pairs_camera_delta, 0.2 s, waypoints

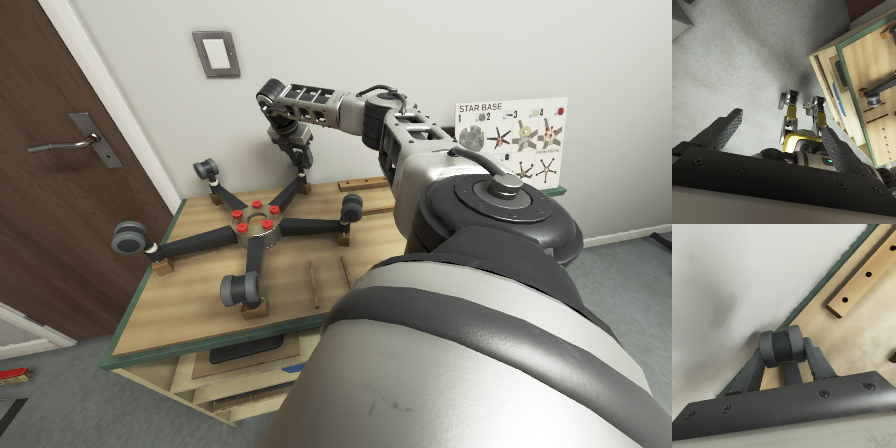R -110 -207 706, 16 40 90, 91 28 -29, 51. L -338 81 -141, 0 74 67, 50 -58 64, 110. Base. Head -60 42. Camera 449, 0 -74 -67

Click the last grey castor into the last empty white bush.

R: position x=+1 y=-1 z=-1 rotation rx=-0.5 ry=+0.1 rz=+0.1 grip=-10 | L: position x=+0 y=+0 z=+0 | head pan=+0.1 tilt=+0.0
